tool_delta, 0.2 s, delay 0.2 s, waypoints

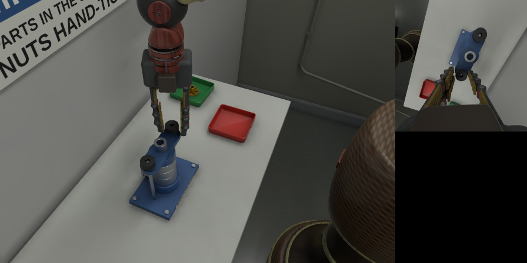R -57 493 485, -1 100 0, -100 -1 -2, 38. Camera 670, 0 73 68, 100 0 0

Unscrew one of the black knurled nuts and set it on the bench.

R500501501500500601500
